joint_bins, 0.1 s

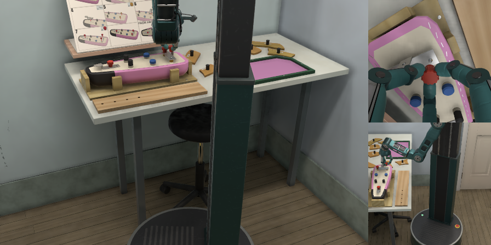R joints 83 19 94 -24 -81 -143, 94 -453 952, 1 1 -100, 54 84 1, 17, tips 0 -16 151, 15 9 151, -15 9 151. Torso joints 795. Base. Camera 8 1238 1549, 2 -87 -49, -100 -2 1

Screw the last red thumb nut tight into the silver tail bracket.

128 128 128 128 128 128 38 128 128 128 128 128 128 128 128 128 128 128 128 128
